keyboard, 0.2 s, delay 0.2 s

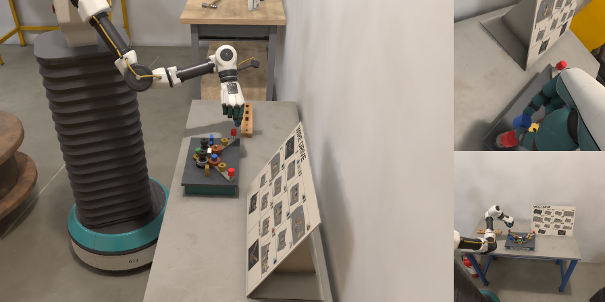R 33 751 1273, 0 100 0, 22 0 -98, 7, tips 15 32 123, 16 61 125, 7 45 62, -10 43 56, -22 42 51. Base. Camera 1696, 0 57 82, 100 0 0

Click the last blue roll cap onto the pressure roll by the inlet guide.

> x7 B -7 5 -2.6
